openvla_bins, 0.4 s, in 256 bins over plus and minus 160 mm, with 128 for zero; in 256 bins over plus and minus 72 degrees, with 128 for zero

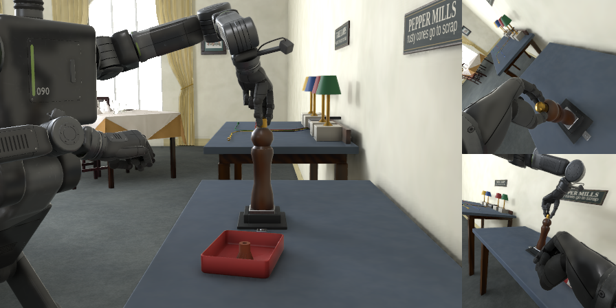R -201 30 1131, 23 65 72, 80 -55 24, 0, tips 21 44 80, 17 48 124, 6 43 75, -10 41 66, -22 39 60. L 76 -83 1253, 2 99 14, -36 14 -92, 21, tips 14 -29 125, 24 -64 125, 7 -65 126, -10 -40 66, -21 -39 60. Base. Camera 355, -1 -99 -14

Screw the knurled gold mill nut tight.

128 128 128 128 128 128 0 128 128 128 128 128 128 128 128 128 128 128 128 128 128 128 128 128 128 128 168 134 9 129 120 126 127 132 127 127 131 127 128 128 126 128 128 126 128 128 128
